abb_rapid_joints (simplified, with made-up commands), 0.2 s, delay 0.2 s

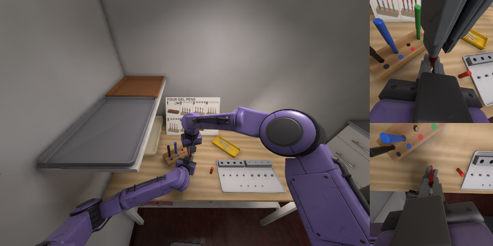R joints 120 -5 38 73 -17 -68 49, 544 3 940, 0 0 -100, 29 -96 0, 11. L joints 33 27 113 108 -32 74 -137, 545 3 872, 84 -22 -50, -25 -97 0, 11. Torso joints 767. Base. Camera 135 6 1492, 76 5 -65, 7 -100 0
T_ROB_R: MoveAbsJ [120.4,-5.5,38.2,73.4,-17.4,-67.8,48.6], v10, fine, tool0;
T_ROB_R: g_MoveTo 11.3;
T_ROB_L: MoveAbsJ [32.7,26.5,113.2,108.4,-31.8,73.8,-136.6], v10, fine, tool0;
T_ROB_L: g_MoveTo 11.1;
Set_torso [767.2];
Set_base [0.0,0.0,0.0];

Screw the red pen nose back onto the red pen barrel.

T_ROB_R: MoveAbsJ [125.6,-13.3,27.7,73.4,-1.9,-63.3,92.7], v300, fine, tool0;
T_ROB_R: g_MoveTo 8.0;
T_ROB_L: MoveAbsJ [32.7,26.5,113.2,108.4,-31.9,74.0,-136.7], v10, fine, tool0;
T_ROB_L: g_MoveTo 0.0;
